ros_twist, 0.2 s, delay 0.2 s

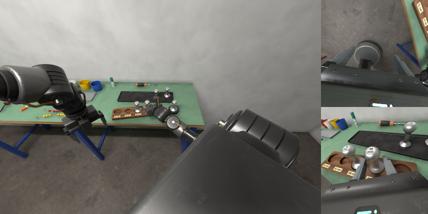R 607 -403 59, 89 -17 -42, -18 -98 0, 46. L 527 -34 209, 0 0 -100, 0 -100 0, 110. Camera 109 -56 661, 51 -48 -71, -69 -73 0

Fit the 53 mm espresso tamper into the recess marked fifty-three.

right_twist: {linear: {x: -0.009, y: 0.150, z: 0.045}, angular: {x: 0.00, y: 0.00, z: -0.16}}
right_gripper: {position: 0.046}
left_twist: {linear: {x: 0.000, y: 0.000, z: 0.000}, angular: {x: 0.00, y: 0.00, z: 0.00}}
left_gripper: {position: 0.110}
